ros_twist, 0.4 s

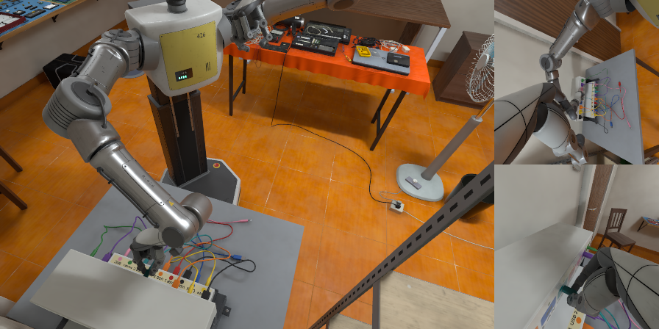R 650 -462 176, 26 -32 -91, -76 -65 1, 0, tips 17 39 134, 17 61 135, 7 48 68, -11 46 60. L 445 31 567, 50 0 -86, 13 99 8, 16, tips 16 -28 122, 17 -74 124, 7 -47 80, -11 -44 71. Base. Camera 998 -435 923, -50 42 -76, 60 80 4

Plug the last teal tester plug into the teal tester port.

right_twist: {linear: {x: 0.006, y: -0.006, z: 0.001}, angular: {x: 0.00, y: 0.00, z: 0.00}}
right_gripper: {position: 0.000}
right_thumb: {thumb_x: 0.000, thumb_y: 0.000, thumb_z: 0.000}
right_index: {index_x: 0.000, index_y: 0.000, index_z: 0.000}
right_middle: {middle_x: 0.000, middle_y: 0.000, middle_z: 0.000}
right_ring: {ring_x: 0.000, ring_y: 0.000, ring_z: 0.000}
left_twist: {linear: {x: 0.000, y: 0.002, z: 0.000}, angular: {x: 0.00, y: 0.00, z: 0.00}}
left_gripper: {position: 0.017}
left_thumb: {thumb_x: 0.000, thumb_y: 0.000, thumb_z: 0.000}
left_index: {index_x: 0.000, index_y: 0.000, index_z: 0.000}
left_middle: {middle_x: 0.000, middle_y: 0.000, middle_z: 0.000}
left_ring: {ring_x: 0.000, ring_y: 0.000, ring_z: 0.000}
cmd_vel: {linear: {x: 0.000, y: 0.000}, angular: {z: 0.000}}
